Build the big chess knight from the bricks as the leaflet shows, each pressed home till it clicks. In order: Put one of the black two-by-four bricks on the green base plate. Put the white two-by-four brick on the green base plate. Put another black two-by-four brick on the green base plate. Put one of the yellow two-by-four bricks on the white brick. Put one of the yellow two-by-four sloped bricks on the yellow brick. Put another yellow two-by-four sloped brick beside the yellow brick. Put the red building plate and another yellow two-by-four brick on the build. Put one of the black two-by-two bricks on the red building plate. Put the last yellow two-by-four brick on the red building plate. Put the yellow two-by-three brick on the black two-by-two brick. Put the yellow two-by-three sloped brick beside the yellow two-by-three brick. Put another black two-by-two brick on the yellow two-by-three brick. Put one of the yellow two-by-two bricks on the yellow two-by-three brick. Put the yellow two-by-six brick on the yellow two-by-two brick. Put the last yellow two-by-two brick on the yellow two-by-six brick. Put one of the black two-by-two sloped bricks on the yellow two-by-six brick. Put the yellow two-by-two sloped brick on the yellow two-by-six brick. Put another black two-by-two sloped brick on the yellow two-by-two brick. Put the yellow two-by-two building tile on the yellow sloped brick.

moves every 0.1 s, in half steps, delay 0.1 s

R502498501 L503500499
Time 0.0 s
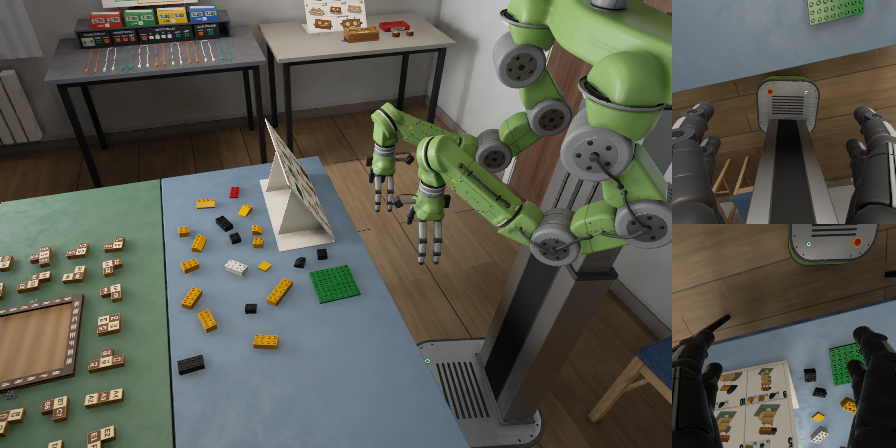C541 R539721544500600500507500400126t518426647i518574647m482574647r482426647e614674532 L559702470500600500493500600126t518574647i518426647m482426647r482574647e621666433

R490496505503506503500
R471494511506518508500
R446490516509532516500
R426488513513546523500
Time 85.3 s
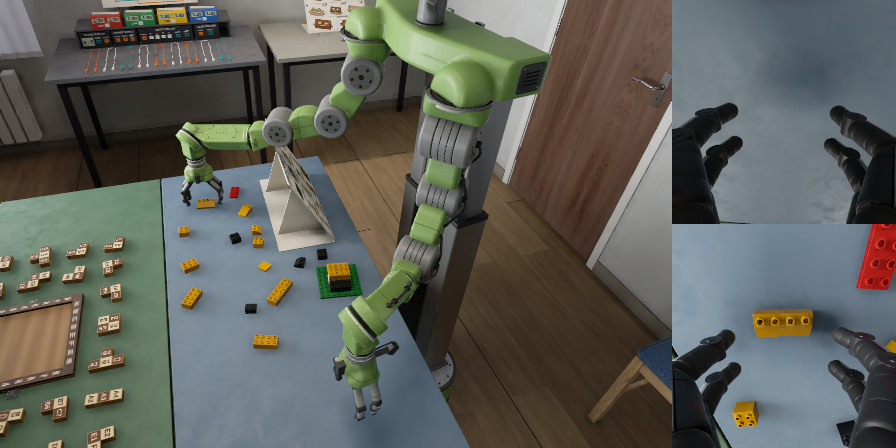C541 R388759583500600500599500514091t518447647i518553646m482553646r482447646e462679570 L515741386499600500539500408086t518551646i518449646m482449646r482551646e553700450

R504538499t500514500i500487500m500487500r500513500
R502526501499498502500t500507500i500487500m500487500r500513500
R502512501i500495500m500495500r500505500
R502502501t500501500i500495500m500495500r500505500
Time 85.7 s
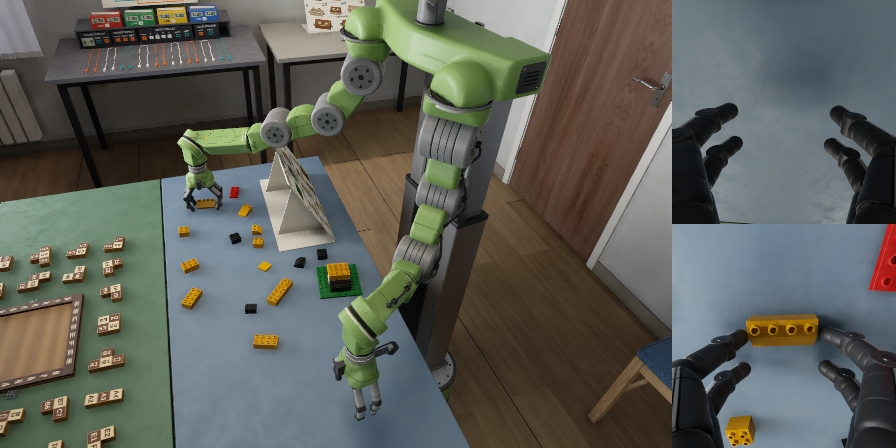C541 R388767583500600500599500514064t518460647i518540646m482540646r482460646e460680570 L515741386499600500539500408086t518551646i518449646m482449646r482551646e553700450

Rt500500499i500498500m500498500r500502500
Rt500510499i500484498m500484498r500516498
Rt500520496i500471493m500471493r500529493
Rt500525494i500466490m500468490r500532490
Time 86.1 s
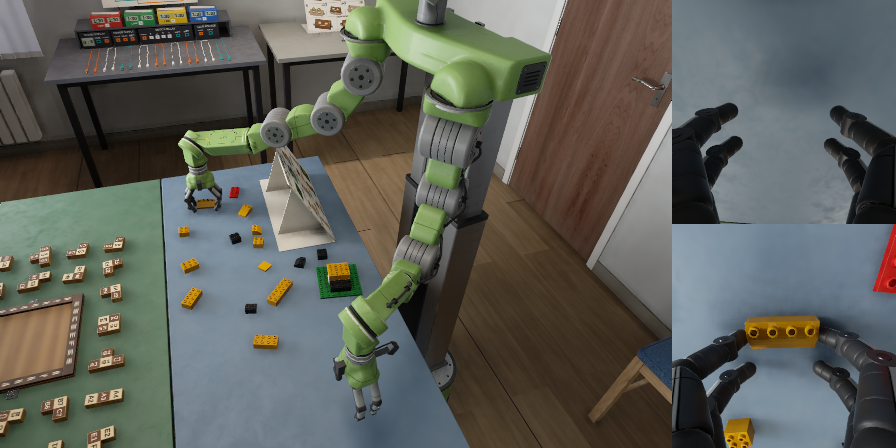C541 R388767583500600500599500514059t518461646i518536646m482531646r482469646e460680570 L515741386499600500539500408086t518551646i518449646m482449646r482551646e553700450

R503496499t500522495i500469491m500480493r500520493
R503488499t500525494i500465489m500489496r500511496
R503474499i500464489m500497500r500503500
R506452496i500464488
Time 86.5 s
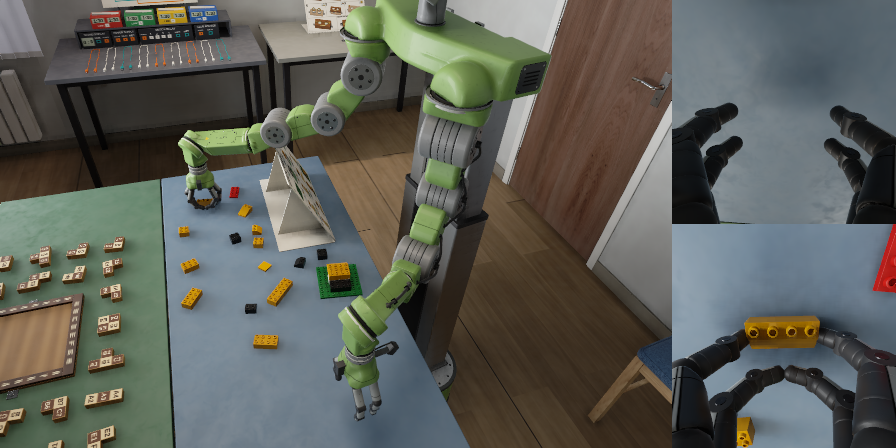C541 R388765583500600500599500515057t518463646i518536646m482507638r482493638e461680570 L515741386499600500539500408086t518551646i518449646m482449646r482551646e553700450

R508430490t500525494e515486492 Le498502499
R516408476
R524392460
R537394441
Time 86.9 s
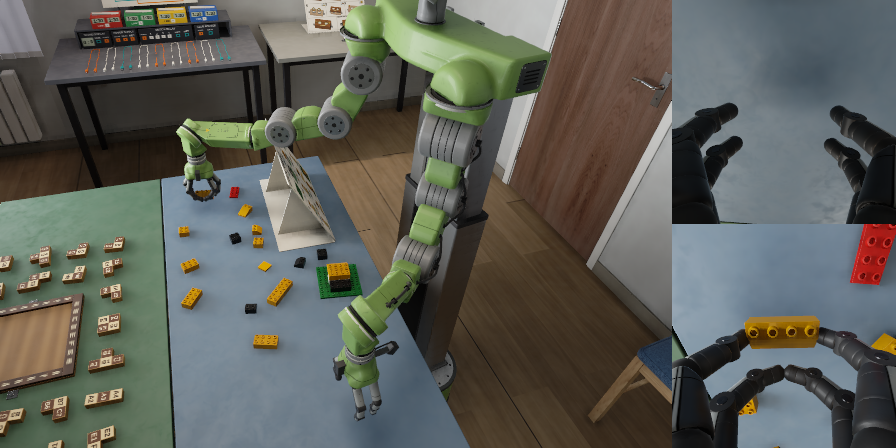C541 R390750580499600500599501514057t518463646i518536646m482507639r482493639e468678567 L515741386499600500539500408086t518551646i518449646m482449646r482551646e552700450

R544402426 L502500501
R554416415
R561428407
R568444405
